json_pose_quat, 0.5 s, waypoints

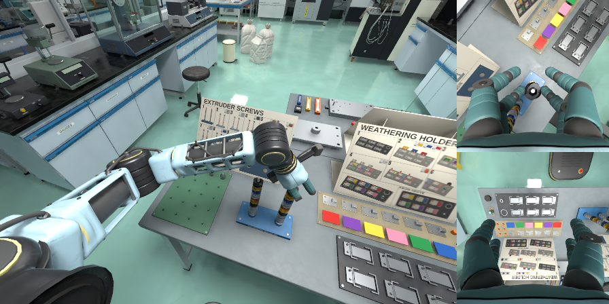R 359 -427 432, 0 0 -100, 0 100 0, 112, tips 19 -66 131, 19 66 131, -19 66 131, -19 -66 131. L 473 -65 246, 30 -44 -85, -82 -57 0, 37, tips 19 26 131, 19 -26 131, -19 -20 133, -19 21 133. Base. Head 19 46. Camera 130 24 687, 66 23 -72, 32 -95 0
{"right": {"position": [0.359, -0.427, 0.432], "rotation": [0.001, 0.000, -1.000, -0.001], "gripper": 0.112, "thumb": [0.019, -0.066, 0.131], "index": [0.019, 0.066, 0.131], "middle": [-0.019, 0.066, 0.131], "ring": [-0.019, -0.066, 0.131]}, "left": {"position": [0.473, -0.065, 0.246], "rotation": [0.129, 0.852, -0.445, 0.243], "gripper": 0.037, "thumb": [0.019, 0.026, 0.131], "index": [0.019, -0.026, 0.131], "middle": [-0.019, -0.020, 0.133], "ring": [-0.019, 0.021, 0.133]}, "base": [0.000, 0.000, 0.000], "head": [0.329, 0.801]}

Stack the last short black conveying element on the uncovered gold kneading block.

{"left": {"position": [0.473, -0.065, 0.234], "rotation": [0.121, 0.867, -0.416, 0.247], "thumb": [0.019, 0.027, 0.131], "index": [0.019, -0.027, 0.131], "middle": [-0.019, -0.011, 0.130], "ring": [-0.019, 0.011, 0.131]}}
